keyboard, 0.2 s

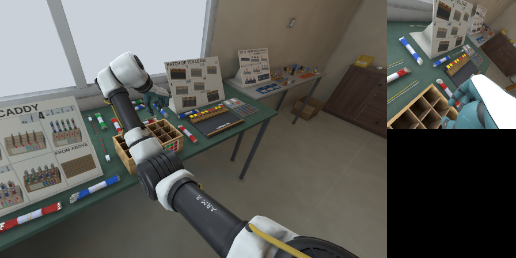R -118 366 570, 1 100 0, 58 0 82, 11, tips 16 29 123, 16 65 125, 6 43 73, -10 40 65, -21 39 59. Base. Head -40 32. Camera 1338, 6 61 79, 100 -9 0

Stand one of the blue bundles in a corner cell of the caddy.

> d2 z9 B -15 -24 4.1
